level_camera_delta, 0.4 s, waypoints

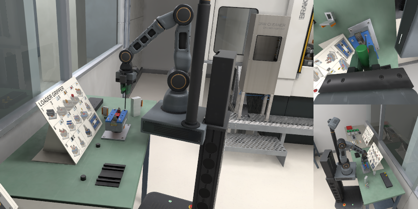R -136 446 1390, 0 100 0, 96 0 -28, 17. Base. Camera 1516, 2 34 94, 100 -6 0

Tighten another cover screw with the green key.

R497500500500392499483 B500500500
